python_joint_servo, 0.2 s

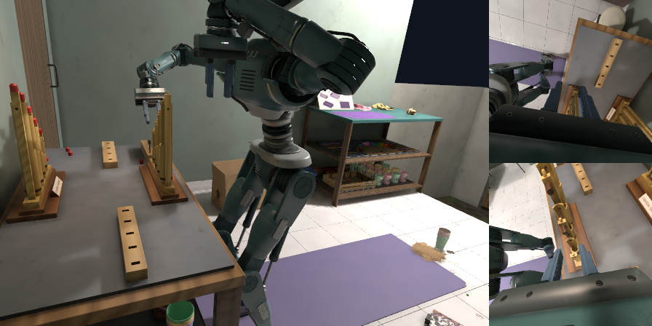R joints 98 62 -108 117 -60 46 -46, 398 -123 205, 0 67 -74, 100 -6 -6, 31. L joints 111 75 -77 123 -66 114 -35, 316 315 365, 0 0 -100, 100 2 0, 31. Torso joints 429. Base. Camera 563 1011 456, -40 -85 -33, -91 40 8
right.servo_j([1.708, 1.075, -1.886, 2.043, -1.039, 0.810, -0.801])
right.gripper.move(0.031)
left.servo_j([1.932, 1.307, -1.343, 2.142, -1.146, 1.990, -0.608])
left.gripper.move(0.031)
torso.move(0.429)
base.move(0.000, 0.000, 0.000)

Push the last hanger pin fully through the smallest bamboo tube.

right.servo_j([1.797, 1.042, -1.928, 2.038, -1.129, 0.927, -0.636])
